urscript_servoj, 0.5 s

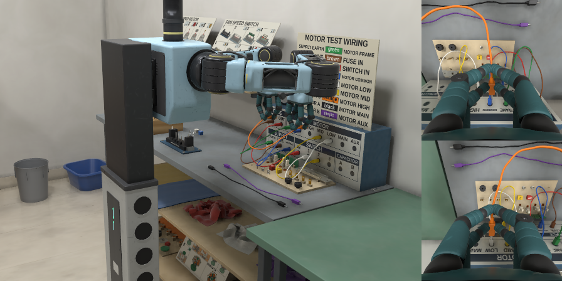R joints 88 41 -86 106 89 -92 -26, 456 -134 1019, 0 0 -100, 0 100 0, 0, tips 18 -3 131, 19 7 132, -19 11 131, -19 -11 130. L joints 80 22 -78 96 81 -99 -18, 456 37 1019, 0 0 -100, 0 100 0, 0, tips 19 4 131, 19 -6 132, -19 -10 131, -19 11 131. Torso joints 746. Base. Camera -655 -1403 1437, 50 82 -27, 86 -51 1
servoj([1.5332, 0.7180, -1.5074, 1.8421, 1.5482, -1.6132, -0.4513]) # right
rq_move(255) # right
set_thumb([0.018, -0.003, 0.131]) # right
set_index([0.019, 0.007, 0.132]) # right
set_middle([-0.019, 0.011, 0.131]) # right
set_ring([-0.019, -0.011, 0.130]) # right
servoj([1.3973, 0.3873, -1.3536, 1.6677, 1.4194, -1.7330, -0.3203]) # left
rq_move(255) # left
set_thumb([0.019, 0.004, 0.131]) # left
set_index([0.019, -0.006, 0.132]) # left
set_middle([-0.019, -0.010, 0.131]) # left
set_ring([-0.019, 0.011, 0.131]) # left
set_torso([0.746])
set_base([0.000, 0.000, 0.0000])

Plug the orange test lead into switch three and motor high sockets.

servoj([1.1822, 1.0746, -1.3786, 1.8526, 1.7624, -1.0570, -0.9242]) # right
rq_move(254) # right
set_thumb([0.018, 0.024, 0.113]) # right
set_index([0.019, -0.032, 0.101]) # right
set_middle([-0.019, -0.026, 0.104]) # right
set_ring([-0.019, 0.026, 0.105]) # right
servoj([1.3986, 0.3812, -1.3543, 1.6466, 1.4180, -1.7307, -0.3437]) # left
rq_move(254) # left
set_thumb([0.019, -0.023, 0.113]) # left
set_index([0.019, 0.033, 0.101]) # left
set_middle([-0.019, 0.026, 0.105]) # left
set_ring([-0.019, -0.026, 0.105]) # left
set_base([0.000, 0.000, 0.0003])
